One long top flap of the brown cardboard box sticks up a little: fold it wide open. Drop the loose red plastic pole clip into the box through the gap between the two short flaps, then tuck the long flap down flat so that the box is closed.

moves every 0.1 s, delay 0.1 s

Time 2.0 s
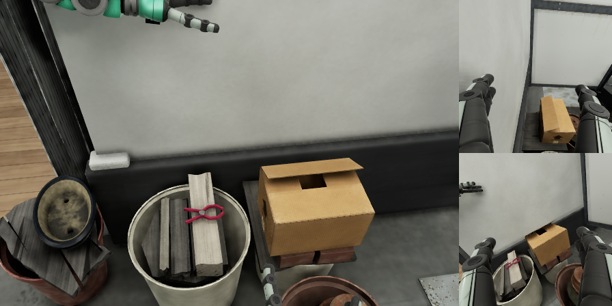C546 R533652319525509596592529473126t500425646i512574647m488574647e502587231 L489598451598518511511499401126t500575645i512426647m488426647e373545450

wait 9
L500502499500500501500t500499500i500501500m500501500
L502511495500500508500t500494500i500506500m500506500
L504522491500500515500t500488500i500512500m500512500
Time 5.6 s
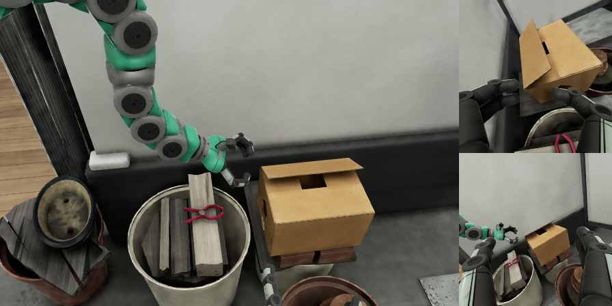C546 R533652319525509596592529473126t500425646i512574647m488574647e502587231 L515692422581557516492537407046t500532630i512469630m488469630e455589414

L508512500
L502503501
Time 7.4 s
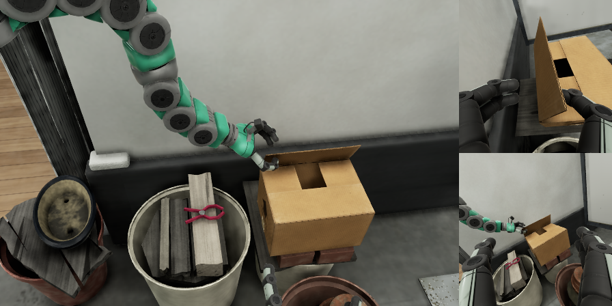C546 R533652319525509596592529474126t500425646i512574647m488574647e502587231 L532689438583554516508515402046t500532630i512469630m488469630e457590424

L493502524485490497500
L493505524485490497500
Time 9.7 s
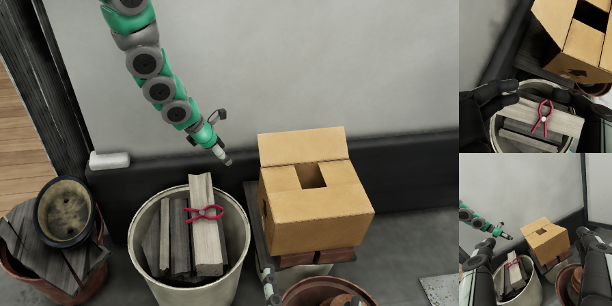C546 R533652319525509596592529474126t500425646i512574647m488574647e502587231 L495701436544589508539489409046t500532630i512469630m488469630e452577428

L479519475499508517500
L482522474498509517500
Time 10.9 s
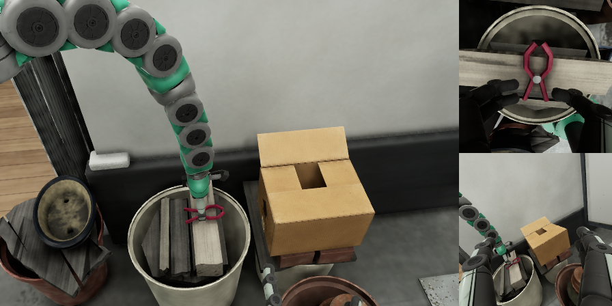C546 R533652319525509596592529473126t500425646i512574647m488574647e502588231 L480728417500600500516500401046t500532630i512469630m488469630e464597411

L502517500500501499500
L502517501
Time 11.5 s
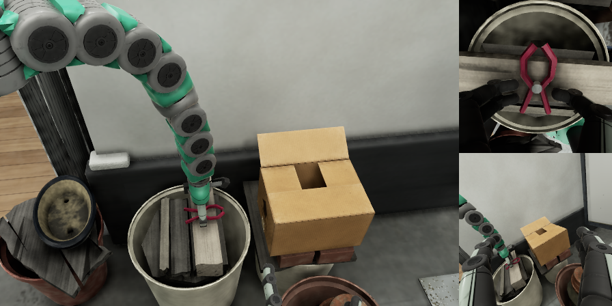C546 R533652320525509596592529473126t500425646i512574647m488574647e502588231 L480736417500600500515500401046t500532630i512469630m488469630e466605409

L500501500
L500500500
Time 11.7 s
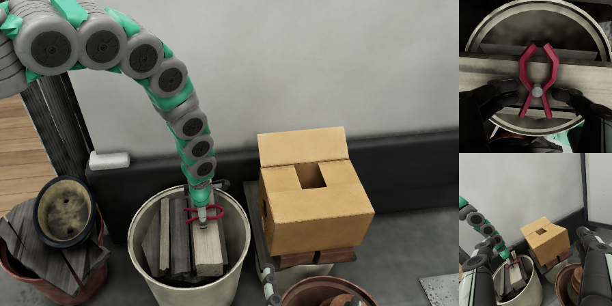C546 R533652320525509596592529473126t500425646i512574647m488574647e502587231 L480738417500600500515500401046t500532630i512469630m488469630e466607409

hold
Lt500499500i500503500m500503500
Lt500497500i500505500m500505500
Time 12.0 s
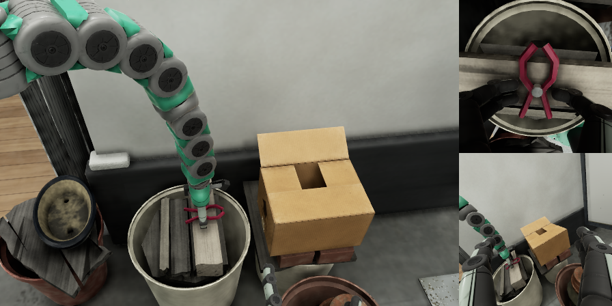C546 R533652320525509596592529473126t500425646i512574647m488574647e502588231 L480738417501600500515500401046t500532630i512469630m488469630e466607409

Lt500494500
Lt500494500i500505500m500505500
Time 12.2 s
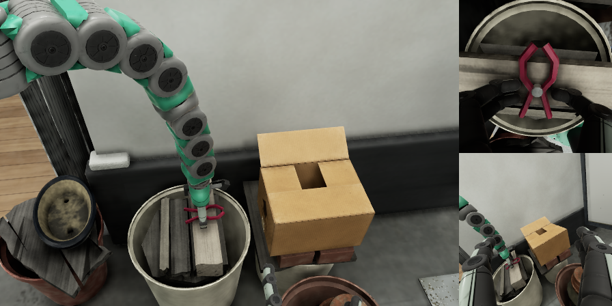C546 R533652320525509596592529473126t500425646i512574647m488574647e502588231 L480738417501600500515500401041t500530630i512472630m488472630e466607409

Li500505500m500505500
Lt500497500i500505500m500505500
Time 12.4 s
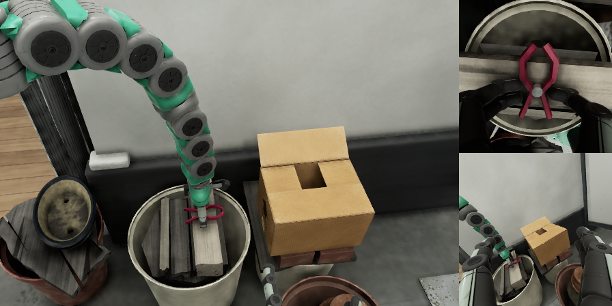C546 R533652320525509596592529474126t500425646i512574647m488574647e502588231 L480738417501600500515500401034t500526630i512475630m488475630e466607409

Lt500498500i500505500m500505500
Lt500497499i500505500m500505500
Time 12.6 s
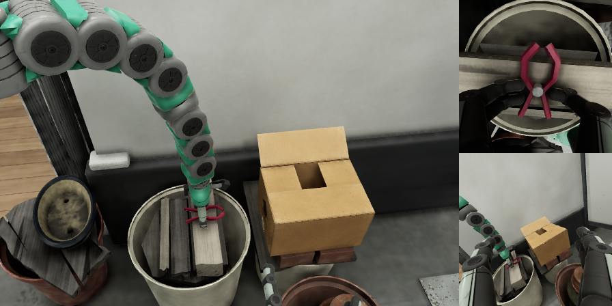C546 R533652320525509596592529474126t500425646i512574647m488574647e502588231 L480738417501600500515500401031t500525630i512477630m488477630e466607409

L500501500t500501499i500501500m500501500
L500502500t500499498i500501499m500501499
L500503500t500497498i500502499m500502499
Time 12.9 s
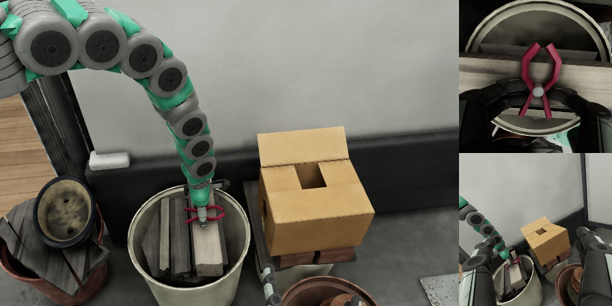C546 R533652320525509596592529474126t500425646i512574647m488574647e502588231 L481738417501600500515500401030t500525630i512479631m488479631e466607409

L500503500t500496499i500503499m500503499
L500503500t500494499i500504499m500504499
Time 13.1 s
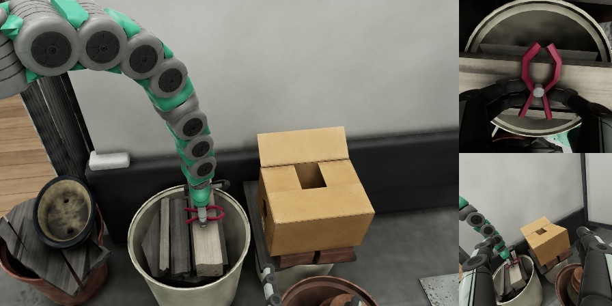C546 R533652320525509596592529473126t500425646i512574647m488574647e502588231 L481738417501600500515500401030t500525629i512479630m488479630e466607409

hold
hold
Lt500495499
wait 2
L500497500
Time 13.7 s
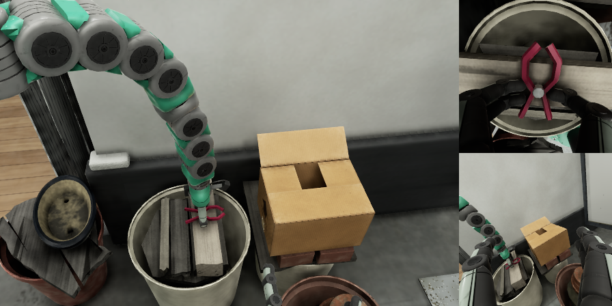C546 R533652320525509596592529473126t500425646i512574647m488574647e502588231 L481738417501600500515500401029t500525629i512479630m488479630e466607409

L500493500
L500488500
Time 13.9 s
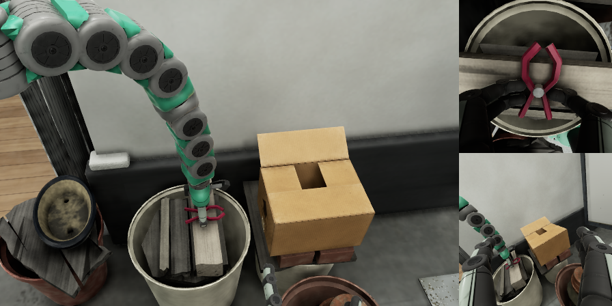C546 R533652320525509596592529474126t500425646i512574647m488574647e502588231 L481738417501600500515500401029t500525629i512479630m488479630e466607409

L500482500500499499500
L501472500498495496500
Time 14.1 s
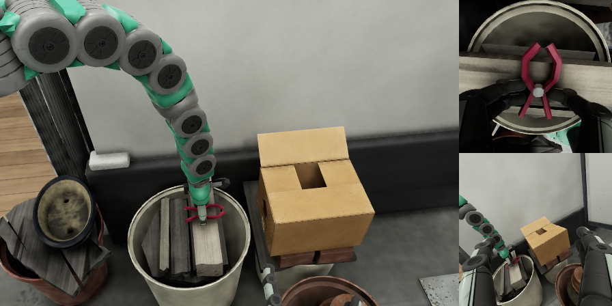C546 R533652320525509596592529474126t500425646i512574647m488574647e502588231 L481735417501600500515500401029t500525630i512479630m488479630e466604410

L502464501495492493500
L506456500496492490500
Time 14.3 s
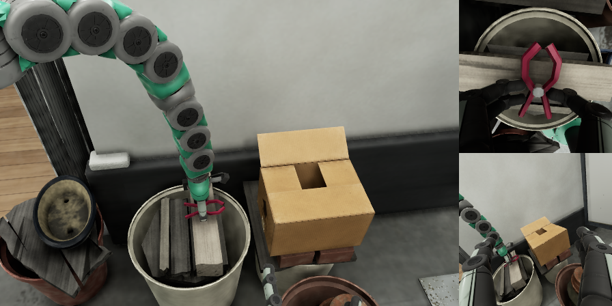C546 R533652320525509596592529474126t500425646i512574647m488574647e502588231 L481730417504600499519498402029t500525630i512479630m488479630e463599412

L509453501498492487500
L514451502499493486500
